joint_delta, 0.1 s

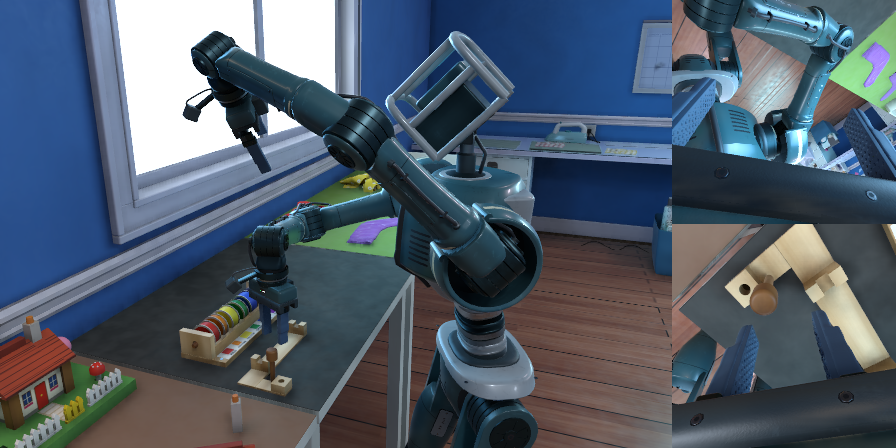R joints 73 13 -75 95 74 -102 39, 423 6 114, 0 0 -100, 63 -78 0, 47. L joints 136 7 -113 48 -11 103 -130, 431 -11 511, -31 -47 -83, 9 -88 46, 110. Torso joints 481. Base. Camera 356 1055 694, -6 -95 -31, -100 7 -1

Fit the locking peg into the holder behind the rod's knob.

R510478488484505514520500 L500498500496501502500500 T499 B500500500
